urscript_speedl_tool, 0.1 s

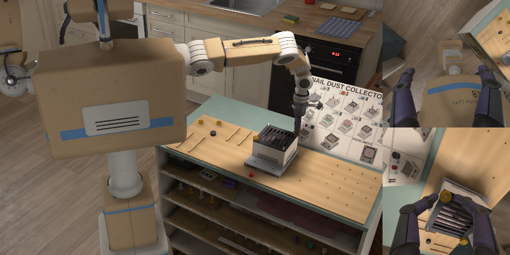R 413 1018 1458, 0 100 -1, -18 -1 -98, 30, tips 0 -24 146, 0 23 146. L -392 589 1430, 0 100 0, 98 0 22, 126, tips 0 75 146, 0 -74 147. Base. Camera 1148, -1 56 83, 100 2 0

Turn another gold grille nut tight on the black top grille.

speedl(in_tool([0.000, -0.002, -0.003, 0.06, -0.07, -2.11]), a=5) # right
rq_move(194) # right
set_thumb([0.000, 0.000, 0.000]) # right
set_index([0.000, 0.000, 0.000]) # right
speedl(in_tool([0.000, 0.000, 0.000, 0.00, 0.00, 0.00]), a=5) # left
rq_move(0) # left
set_thumb([0.000, 0.000, 0.000]) # left
set_index([0.000, 0.000, 0.000]) # left
set_base([0.000, 0.000, 0.00])
